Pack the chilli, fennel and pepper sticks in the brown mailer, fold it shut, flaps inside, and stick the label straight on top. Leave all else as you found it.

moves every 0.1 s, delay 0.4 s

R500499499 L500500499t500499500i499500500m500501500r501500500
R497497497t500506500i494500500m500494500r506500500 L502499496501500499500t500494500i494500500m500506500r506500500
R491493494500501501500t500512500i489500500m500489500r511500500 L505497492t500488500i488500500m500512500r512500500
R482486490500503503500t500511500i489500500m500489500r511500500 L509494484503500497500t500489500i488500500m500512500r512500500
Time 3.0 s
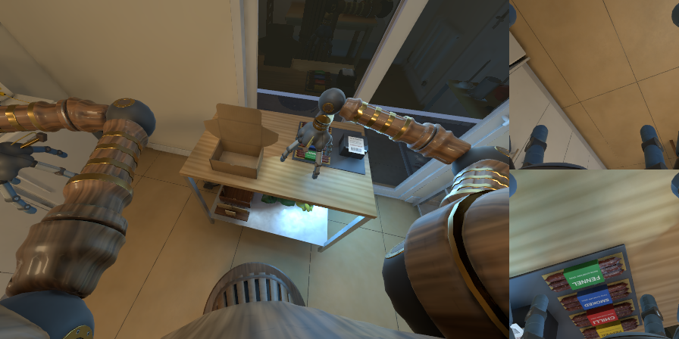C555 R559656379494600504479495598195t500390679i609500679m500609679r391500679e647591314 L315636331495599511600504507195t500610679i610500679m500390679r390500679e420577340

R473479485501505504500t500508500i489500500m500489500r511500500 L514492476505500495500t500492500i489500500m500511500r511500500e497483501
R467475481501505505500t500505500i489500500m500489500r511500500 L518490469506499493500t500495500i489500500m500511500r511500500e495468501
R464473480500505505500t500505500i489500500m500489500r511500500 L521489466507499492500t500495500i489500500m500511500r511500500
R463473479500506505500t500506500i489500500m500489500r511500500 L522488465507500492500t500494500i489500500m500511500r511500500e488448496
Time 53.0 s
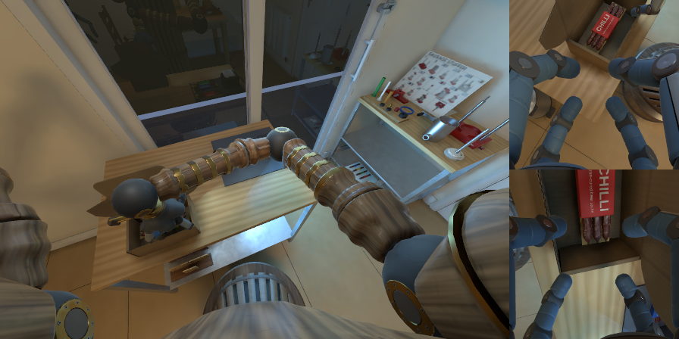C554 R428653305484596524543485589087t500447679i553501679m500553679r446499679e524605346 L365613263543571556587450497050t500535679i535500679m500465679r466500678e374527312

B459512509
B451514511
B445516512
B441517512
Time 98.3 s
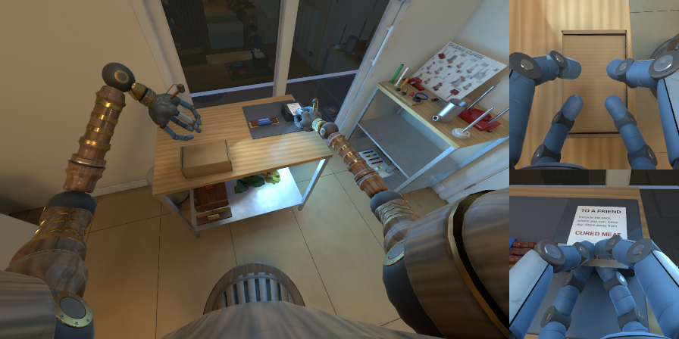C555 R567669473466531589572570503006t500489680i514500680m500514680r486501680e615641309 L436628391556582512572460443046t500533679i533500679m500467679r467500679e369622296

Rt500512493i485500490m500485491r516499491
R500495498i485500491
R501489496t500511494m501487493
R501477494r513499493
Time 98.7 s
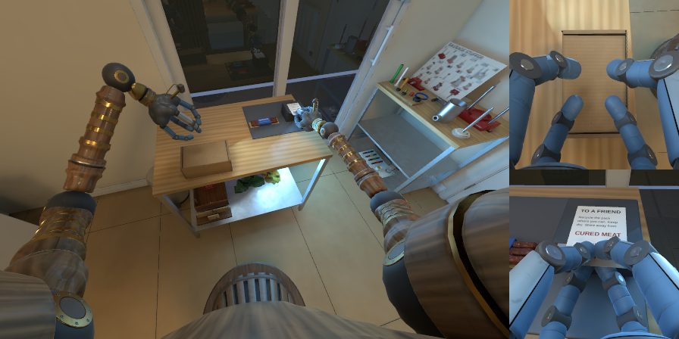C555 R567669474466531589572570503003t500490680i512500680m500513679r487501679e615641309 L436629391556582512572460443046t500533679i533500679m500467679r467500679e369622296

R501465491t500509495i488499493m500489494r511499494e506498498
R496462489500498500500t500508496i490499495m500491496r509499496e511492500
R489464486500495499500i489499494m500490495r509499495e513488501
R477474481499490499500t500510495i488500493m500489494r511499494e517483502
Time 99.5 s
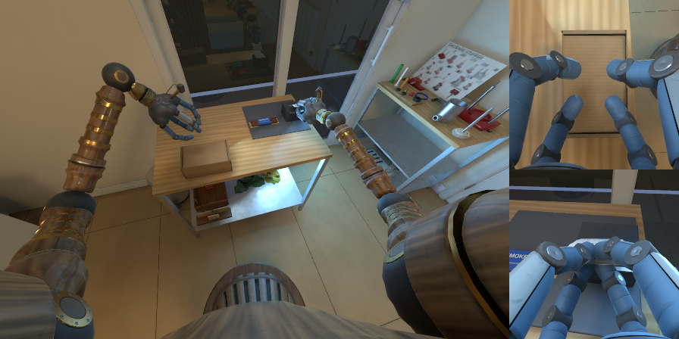C555 R564651468462531587572569507002t500490680i512500679m500512679r489501679e620640307 L436629391556582512572460443046t500533679i533500679m500467679r467500679e369622296

R458493473499481499500e503486512
R457492473499480499500e498489514
R457492473499480499500e493493515
R457492473499481498500
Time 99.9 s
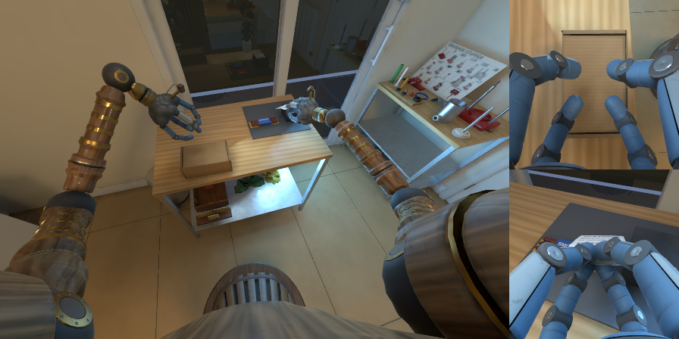C555 R546647456442534574570568524001t500491680i511501679m500512679r489501679e627633307 L436628391556582512572460443046t500533679i533500679m500467679r467500679e369622296

R456492473499481498500
R456493473499481499500e483496519
R457495474499482499500e482495520
R457498474499483499500t500511493r512498493e481496520 L497502498
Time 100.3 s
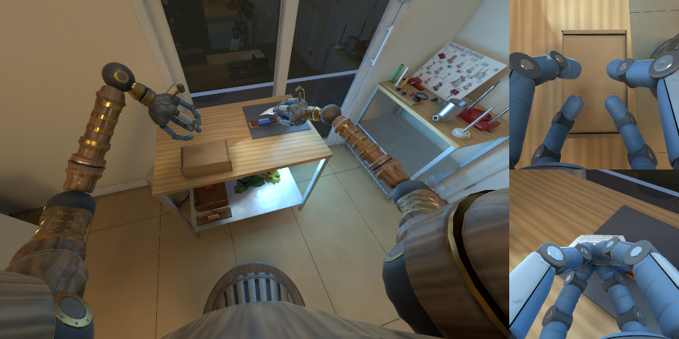C555 R527644444425536555562567541001t500491680i511501679m500512679r489501679e628628311 L436628391556582512572460443046t500533679i533500679m500467679r467500679e369622296

R456500473499484499500t500510494i488499493m500490494r510498495e480497520 L494506498
R456501473499484499500t500509495i489499494m500491495r509498496e478497520 L487512496
R456502473499484499500i490499494r508498495e475497521 L482518495
R456502473499484499500m500491495r508498495e473497521 L480522495
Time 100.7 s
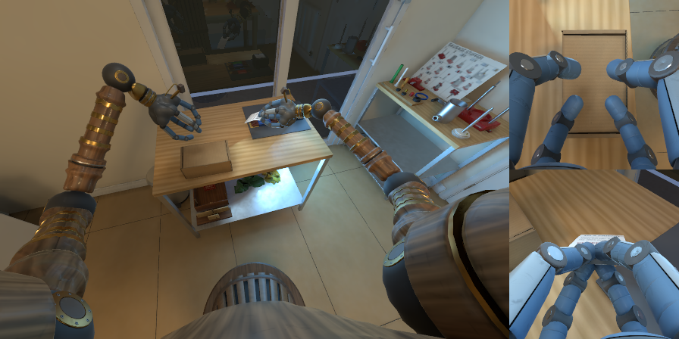C555 R508642431414539532550566556001t500491680i511501679m500512679r489501679e622626318 L436629391556582512572460443046t500533679i533500679m500467679r467500679e369622296

R456502473499485499500e472496521 L481523495
R457502473499485499500e470494521 L486524496
R457502473499485499500e467494521 L491524497
R457502473499485499500e464494521 L495524497
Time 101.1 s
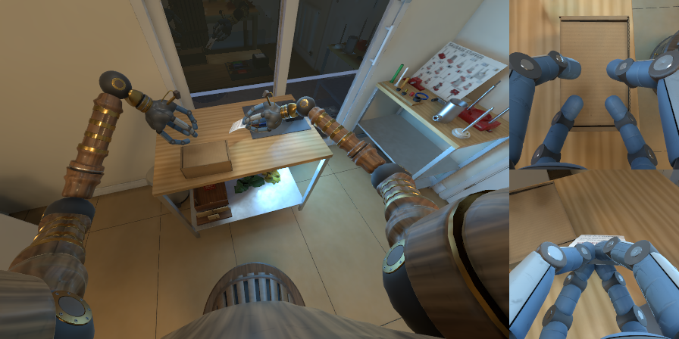C555 R488643419409541510537566566002t500491679i511501679m500512679r488501679e614625326 L430635390556582512572459443046t500533679i533500679m500467679r467500679e368625292

R457503473499485498500e463493520 L495524497
R461505476500487497500e464491520 L496518498
R466510479500489495500e467490517 L498512499
R477516486501493492500e474487515 L500505499
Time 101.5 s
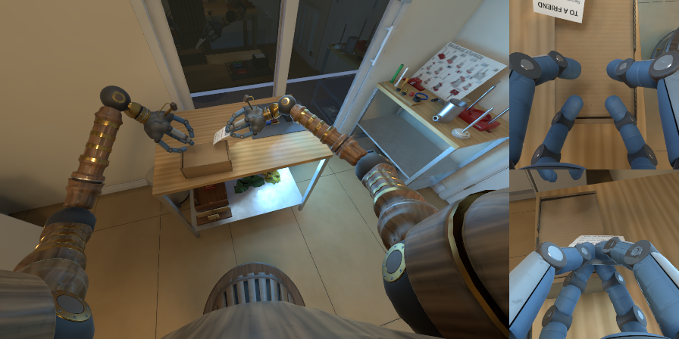C555 R469645406410542488522566571001t500491679i511501679m500512679r488501679e602623334 L424646389556582512572459443046t500533679i533500679m500467679r467500679e368630287

R488521493503497488500
R495518497503500485500t500510494i488499494m501490495r510498495
R498512498503500484500t500511493i487499493m501489494r511498494 L501499499
R499507498503500487500t500512493i486499492m501488493r512498494
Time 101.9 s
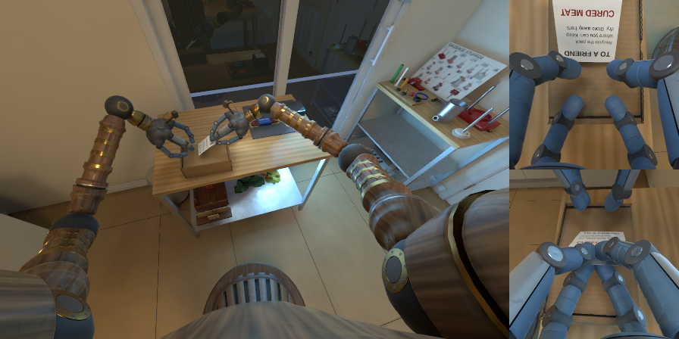C555 R452649396417548471512566574001t500491679i511501679m500512679r488501679e588619342 L422654388556582512572459443046t500533679i533500679m500467679r467500679e369634284

R499504499503500491500
R500502499502500495500t500509495i490499494m501492495r508498496
hold
hold
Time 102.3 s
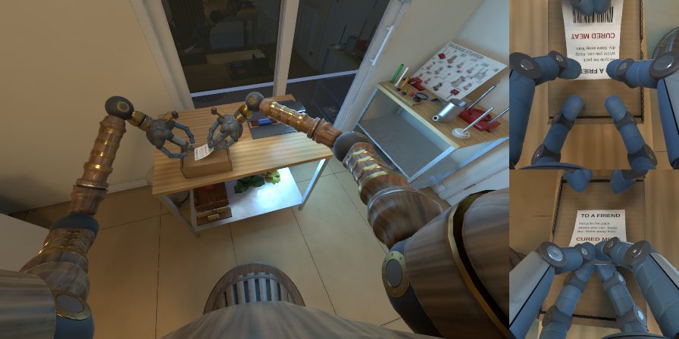C555 R450657395429566473525558577001t500491679i511501679m500512679r488501679e582611348 L422654388556582512572460443046t500533679i533500679m500467679r467500679e369634283

hold
hold
hold
R502499499
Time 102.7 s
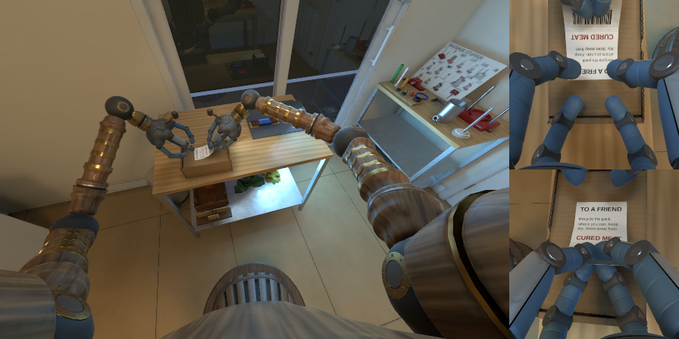C555 R450658395434571474528555579002t500491679i511501679m500512679r489501679e581606350 L422654388556582512572460443046t500533679i533500679m500467679r467500679e369634283

L502499499
hold
hold
hold
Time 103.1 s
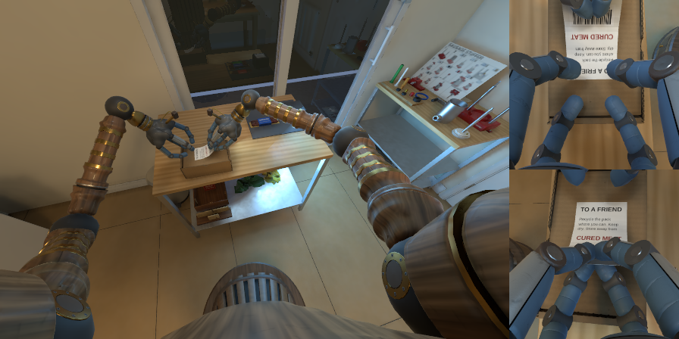C555 R450658395434570474528555579002t500491679i511501679m500512679r489501679e581607350 L422654388556582512572460443046t500533679i533500679m500467679r467500679e369634283

L508501501
L516503503
R502499499 L522506505
L524507506
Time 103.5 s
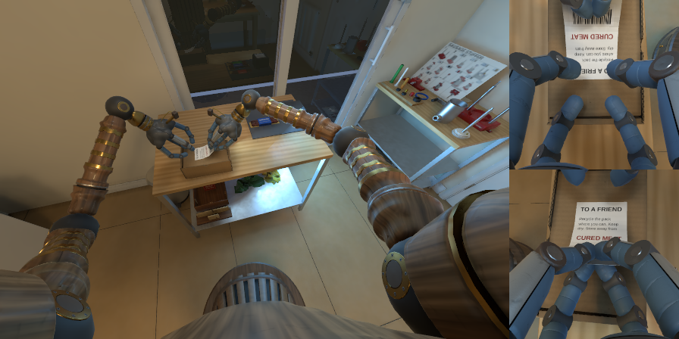C555 R450658395434570474528555579002t500491679i511501679m500512679r489501679e581607350 L423654388556582512572460443046t500533679i533500679m500467679r467500679e369634283

L521508505
L516509503e506502504
L509508501e503502501
L504507500e503502500
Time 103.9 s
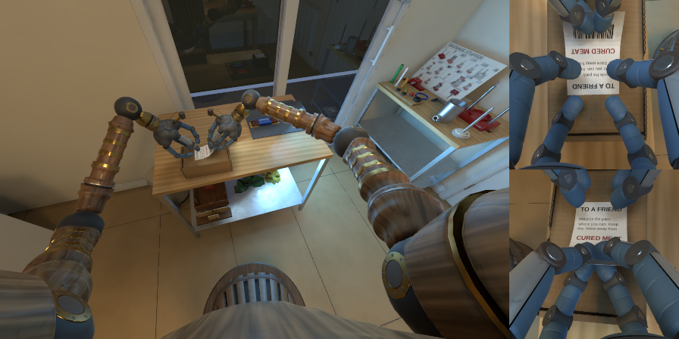C555 R450658395434570474528555579002t500491679i511501679m500512679r489501679e581607350 L429656390556582512572459443046t500533679i533500679m500467679r467500679e372635285

L502506499
L501504499
L501503499500499500500
L502503499m498497501
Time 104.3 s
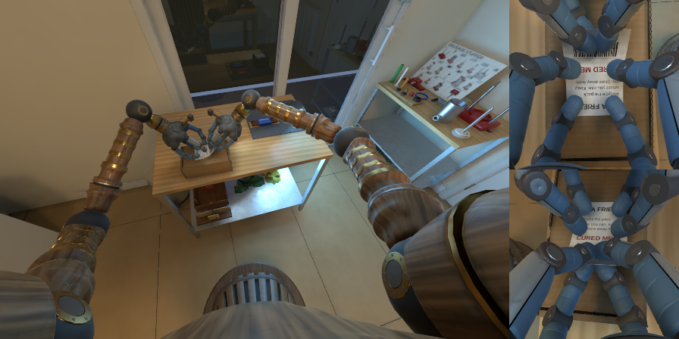C555 R450658395434570474528555579002t500491679i511501679m500512679r489501679e581607350 L435660392556582512572460443046t500533679i533500679m500467679r467500679e374637287

Rt500510494m501492496r507497496
Lm497495502
Lr498499501
Lm496494502
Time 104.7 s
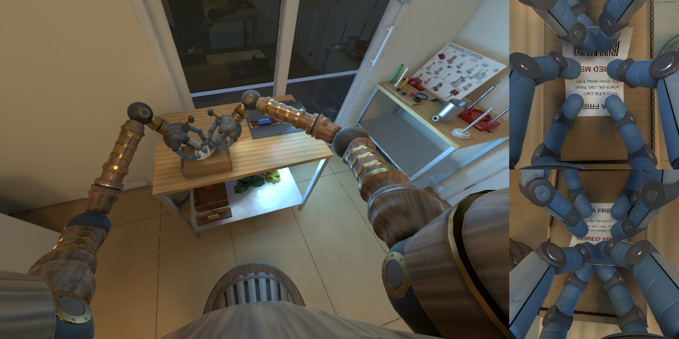C555 R450658395434570474528555579002t500491679i511501679m500512679r489501679e581607350 L435662392556582513572460444043t500533679i533500679m502470678r468501678e375638287

Lm496493503r497498502
hold
Rt500508496i492499496m500494497r506498497 Lm496492503
R500500499t500503499i497500499m500498499r502499499 Lm495492503r496498502
Rt500499500i501500500m500501500r499500500 L501503499
R500500498499500503500i501500500m500501500r499500500 L501504499m495491503
R501499498499500506500t500498499i502500499m500502499r498500499
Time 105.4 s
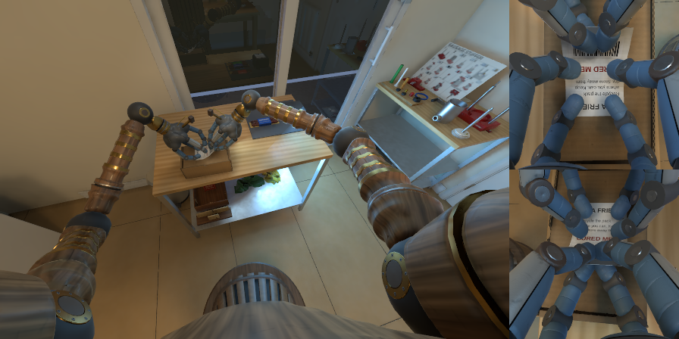C555 R450658395434570475528555579002t500491679i511501679m500512679r488501679e581607350 L435662392555582513572460444043t500533679i533500679m501470678r469501678e375638287

R503499499499500508500t500498499i502500499m500502499r497499500 Lm494490504r495498502
R503499499498500509500t500493500i505500500m500505500r493499501
R504500499497500509500t500493500r491498501e503515492 Lm494489504
R505499499498500508500i503499500m500502500r490497501
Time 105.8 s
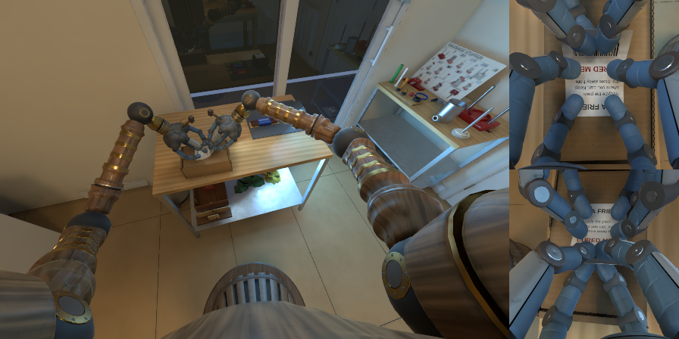C555 R450658395433569474527556578005t500489680i513501680m500514679r488502679e581608350 L435662392556582513572460444043t500533679i533500679m501470678r469500679e375638287

R504498499499500505500r490495501 Lm493488504r494497502
hold
Ri501500500r499498501 Lm493487505
R502499500r504501500 Lm493487505r494497502
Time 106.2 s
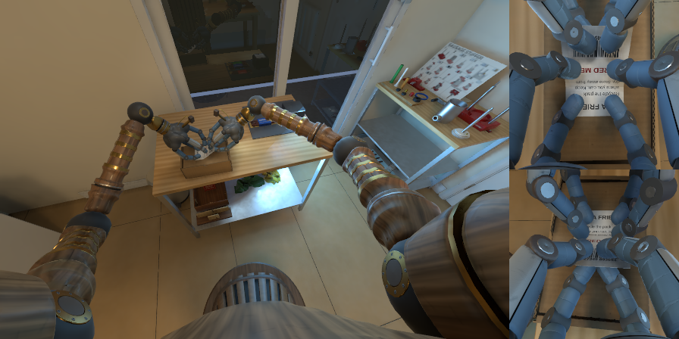C555 R450658395424559472520561576015t500483679i517501679m500518679r485504678e583615346 L435661392556582513572460444043t500533679i533500679m501470678r469501679e375638287

Rr505501500 Lm493486505
R503499500 Lr493497502
R503498500m500497499
R503498500 Lm494485505
